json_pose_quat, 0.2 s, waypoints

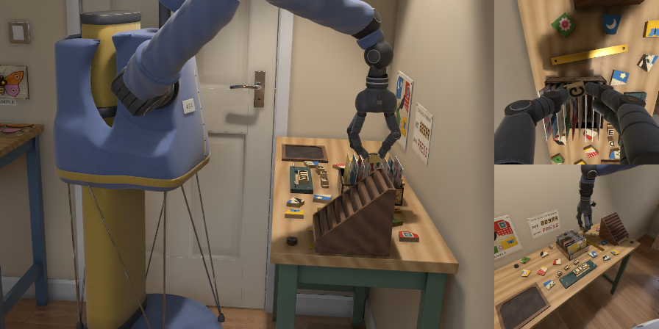R 747 -172 982, 4 3 -100, -100 -9 -4, 32, tips 0 -24 177, 15 22 179, -15 38 178. Base. Camera 824 -1874 1414, -24 93 -28, 97 26 3
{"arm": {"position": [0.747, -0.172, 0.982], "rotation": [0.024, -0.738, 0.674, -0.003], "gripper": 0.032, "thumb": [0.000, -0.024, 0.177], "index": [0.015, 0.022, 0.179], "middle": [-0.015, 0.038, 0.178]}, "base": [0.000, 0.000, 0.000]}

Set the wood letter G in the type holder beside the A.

{"arm": {"position": [0.722, -0.153, 0.986], "rotation": [0.025, -0.835, 0.550, -0.009], "gripper": 0.017, "thumb": [0.000, -0.021, 0.176], "index": [0.015, 0.018, 0.178]}}
